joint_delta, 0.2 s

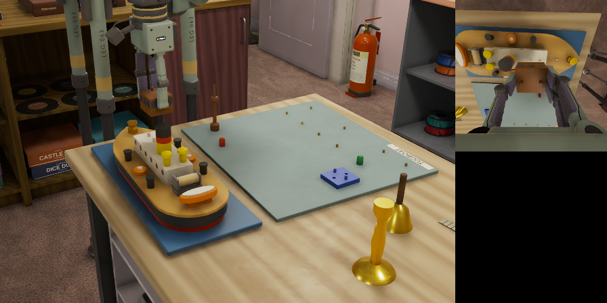R joints -26 111 82 103 68 93 13, 646 -226 183, 0 1 -100, -100 2 0, 51. Torso joints 584. Base. Camera 1593 -656 587, -75 47 -46, 53 85 0

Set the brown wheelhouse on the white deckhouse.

R508479521530524470492490 B500500500
